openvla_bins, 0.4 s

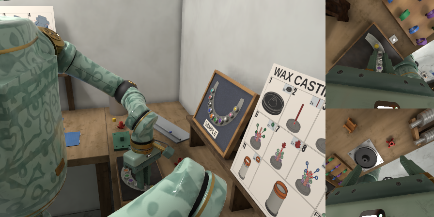R 32 299 402, -1 92 39, -6 39 -92, 110. L -58 225 795, 0 92 39, -65 29 -70, 17. Base. Camera 1394, 1 -92 -39

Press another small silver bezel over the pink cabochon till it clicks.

128 128 128 128 128 128 255 130 129 126 128 128 128 0 128 128 128
